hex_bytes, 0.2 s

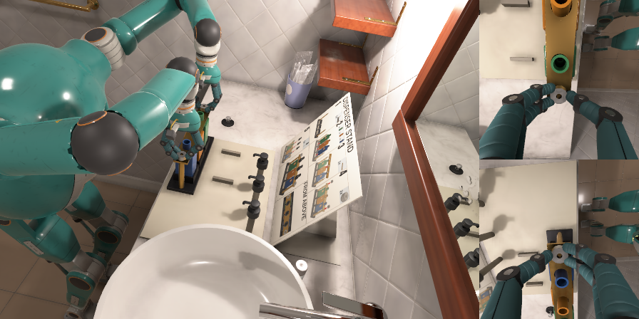R -76 622 675, 1 100 0, -98 1 19, 14, tips 0 -18 145, 12 13 146, -12 14 146. L -35 623 908, 1 100 0, -98 1 20, 15, tips 0 18 144, 12 -13 146, -12 -14 146. Base. Camera 773, 8 68 73, 99 -12 0

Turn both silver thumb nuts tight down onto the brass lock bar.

80A7FA7FF7FF812A47FF68008008008008008008008008007FF800802805800A59FF5800800800800800800800800800800800800
